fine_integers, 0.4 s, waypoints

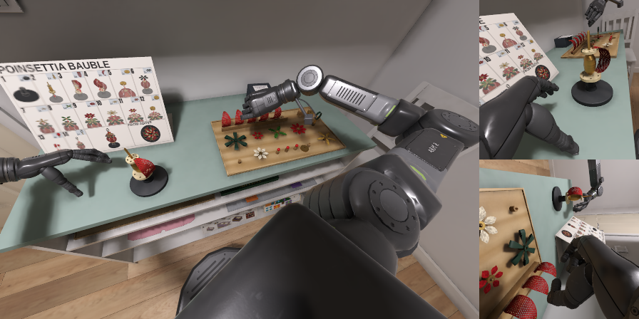R 415 -426 937, 66 -8 -75, 14 99 1, 19, tips 17 23 106, 17 71 108, 6 44 74, -10 40 66, -21 39 60. L 562 84 861, -36 -39 -85, -31 91 -29, 96, tips 15 12 123, 21 -106 124, 4 -106 125, -13 -107 122, -28 -104 102. Base. Head -43 49. Camera 98 -55 1308, 41 -44 -80, -67 -74 7
41545,-42582,93717,1686,24099,-514,1949,1661,2295,10620,1666,7124,10795,622,4362,7396,-988,4021,6594,-2143,3913,5964,56210,8432,86101,3346,-26443,4921,9600,1506,1202,12308,2108,-10566,12423,400,-10619,12530,-1252,-10690,12154,-2812,-10437,10222,0,0,0,-7419,8546

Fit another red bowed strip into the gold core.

40572,-58663,90962,4874,23819,-1938,1957,1656,2290,10619,1648,7084,10784,623,4362,7407,-993,4044,6549,-2118,3916,5972,56237,8432,86107,3351,-26436,4927,9600,1506,1202,12308,2108,-10566,12423,400,-10619,12530,-1252,-10691,12154,-2812,-10437,10222,-2,5,1,-7416,8546
